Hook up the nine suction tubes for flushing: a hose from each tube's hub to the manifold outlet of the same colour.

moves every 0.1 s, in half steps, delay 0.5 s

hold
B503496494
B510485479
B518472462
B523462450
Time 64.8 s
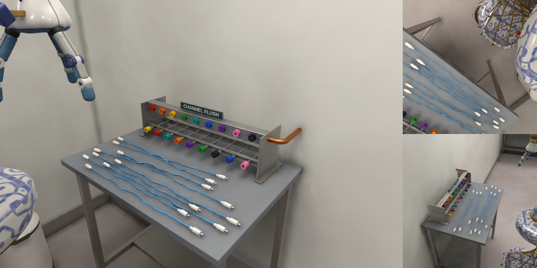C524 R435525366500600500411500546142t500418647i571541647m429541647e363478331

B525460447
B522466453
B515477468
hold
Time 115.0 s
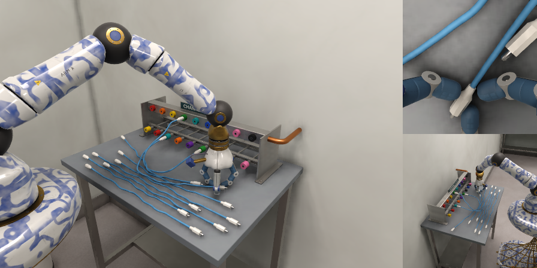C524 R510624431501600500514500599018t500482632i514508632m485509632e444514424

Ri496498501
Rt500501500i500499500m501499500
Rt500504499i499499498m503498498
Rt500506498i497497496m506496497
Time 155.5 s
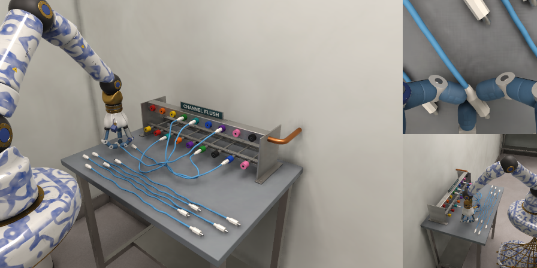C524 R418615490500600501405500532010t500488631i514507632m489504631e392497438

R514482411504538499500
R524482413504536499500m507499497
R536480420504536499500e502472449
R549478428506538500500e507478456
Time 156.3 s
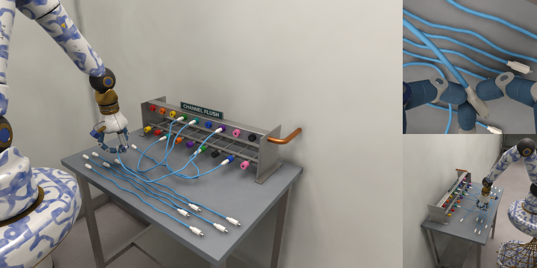C524 R429604455506599508435498576010t500489631i514507633m489503631e393477414

R566518556508536500500
R558522566508536500500
R555526567510538500500
R556528566510538500500
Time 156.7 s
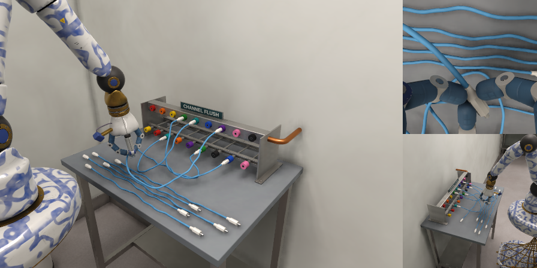C524 R443601445509599512459493591009t500489631i514507633m489503631e396474407

R561532561510536500500e528552554
R569536552510530500500e537556549
R572538541510522500500e546556538
R560530534506512500500e538548528
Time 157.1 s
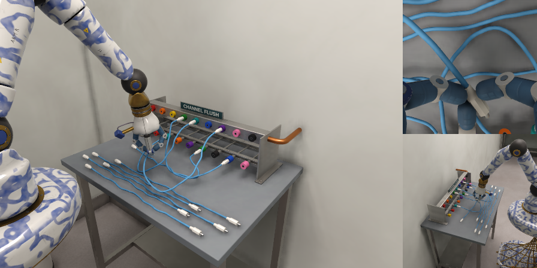C524 R457605457512598514485487598009t500489631i514507633m489503631e403481418

R542518529
R522508518
hold
hold
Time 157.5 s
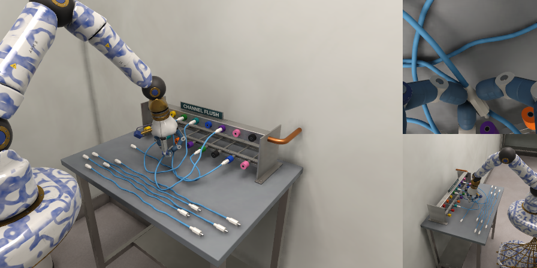C524 R472612469515597517510481598009t500489631i514507633m489503631e410492430

hold
R505500503500502502500
R510498509
R510498509
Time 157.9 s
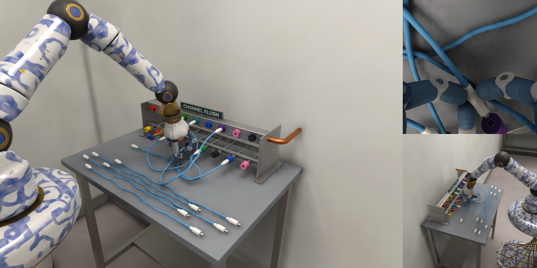C524 R479615474516597518513479597009t500489631i514507633m489503631e415500435

R506498508501500502500
R505500505
R505500505
R505496503
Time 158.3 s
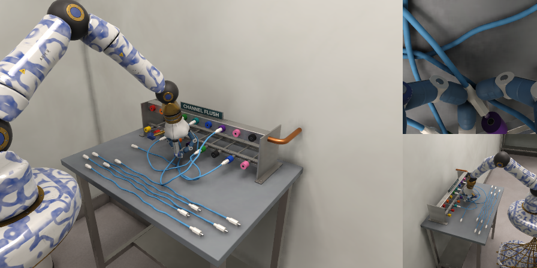C524 R480615474516597519514479597009t500489631i514507633m489503631e416500435

R503494503i489495494
R503492503m506500497
R503490503t500504498
Ri488496493
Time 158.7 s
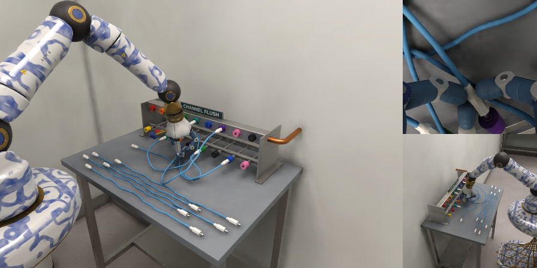C524 R481615476515597519514478597009t500489631i514507633m490502631e417501435

hold
hold
R502492507t500508496i483493488m511498492
R504490509t500513491i476489480m518494485
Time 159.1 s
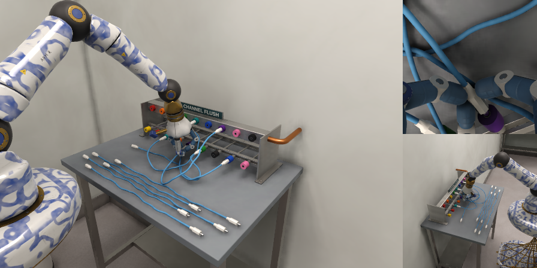C524 R481614476515597519515479597009t500489631i515506634m490501631e416501435

R509492513t500514491i475489479m519494484
R512494517t500514490i475488479
R516494520m518496485
R517494521
